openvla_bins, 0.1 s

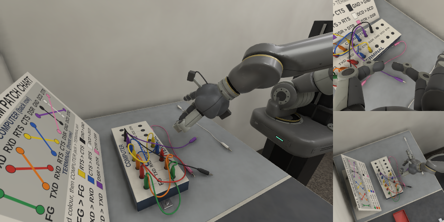R 43 36 551, -64 50 59, 38 -46 80, 17, tips 0 -22 158, 30 125 157, 0 18 160, -30 124 157. Base. Camera 1213, 1 -89 -46

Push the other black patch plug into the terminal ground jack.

138 138 117 125 125 107 28 128 128 128 128 128 128 128 129 129 128 128 128 128 128 128
